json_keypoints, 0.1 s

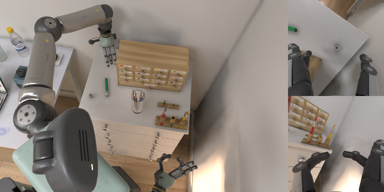R 399 -159 88, 95 30 8, 22 -84 50, 32, tips 0 -25 129, 23 99 132, 0 24 131, -23 101 131. L 588 509 69, 0 0 -100, 47 88 0, 126, tips 0 76 145, 23 -98 133, 0 -74 147, -23 -94 136. Base. Camera 86 -195 1125, 37 30 -88, 70 -71 5
{"right": {"points": [284.9, -195.1, 79.1, 393.4, -137.9, 75.4, 404.8, -181.0, 101.3], "thumb": [0.0, -25.5, 128.8], "index": [23.0, 98.8, 132.5], "middle": [0.0, 23.8, 130.5], "ring": [-23.0, 100.7, 130.9]}, "left": {"points": [587.6, 508.8, 189.1, 622.6, 573.0, 69.1, 553.5, 444.3, 69.1], "thumb": [0.0, 75.7, 144.6], "index": [23.0, -97.7, 133.4], "middle": [0.0, -74.1, 146.8], "ring": [-23.0, -94.3, 136.1]}, "base": [0.0, 0.0, 0.000]}

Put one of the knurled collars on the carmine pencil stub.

{"right": {"points": [285.0, -195.2, 79.0, 393.5, -137.8, 75.2, 404.9, -181.2, 101.2], "thumb": [0.0, -25.8, 128.9], "index": [23.0, 103.6, 128.0], "middle": [0.0, 24.7, 130.4], "ring": [-23.0, 103.3, 128.4]}, "left": {"points": [587.5, 508.7, 189.1, 622.4, 572.9, 69.1, 553.4, 444.2, 69.1], "thumb": [0.0, 76.1, 145.0], "index": [23.0, -102.7, 129.4], "middle": [0.0, -74.0, 146.9], "ring": [-23.0, -100.6, 131.0]}, "base": [-0.1, 0.2, 0.000]}
